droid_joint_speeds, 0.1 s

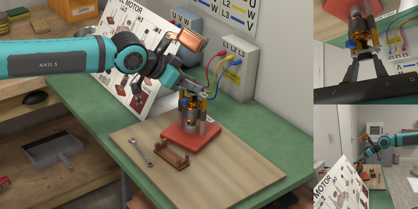R joints 2 -14 111 1 28 -1, 692 -21 188, 81 -2 -59, 2 100 -1, 35. Camera 175 -961 853, 33 76 -56, 92 -40 0

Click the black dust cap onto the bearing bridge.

[0.00, 0.00, 0.04, 0.00, -0.04, 0.00, 0.76]
